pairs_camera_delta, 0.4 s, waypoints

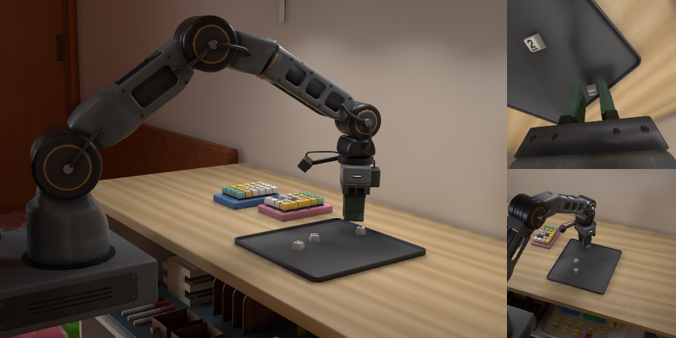R 200 88 1346, -1 98 21, 7 -21 98, 24. Base. Camera 407, 2 -98 -21

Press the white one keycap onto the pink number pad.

position x=+2 y=+4 z=-1 rotation rx=-0.1 ry=-0.4 rz=-0.3 | base forward=+0 left=+0 turn_left=+0.1
